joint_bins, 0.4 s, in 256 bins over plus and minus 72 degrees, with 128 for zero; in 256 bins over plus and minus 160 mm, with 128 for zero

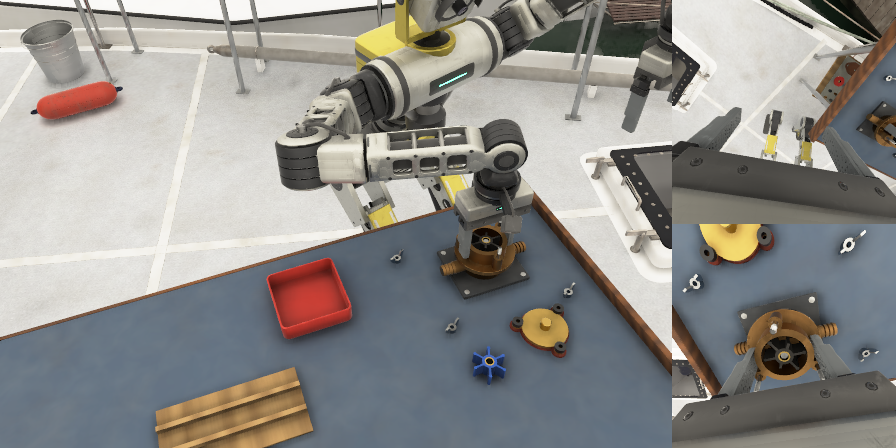R joints 118 46 -103 102 -70 93 -109, 428 -199 904, 0 0 -100, -28 -96 0, 70. L joints 138 22 -117 74 -47 98 -136, 459 131 1041, 0 0 -100, 0 -100 0, 110. Torso joints 237. Base. Camera 857 -721 1642, -61 34 -72, 55 83 -8

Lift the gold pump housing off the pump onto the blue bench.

135 125 130 121 135 136 125 138 128 128 128 128 128 128 128 255 128 128 128 128
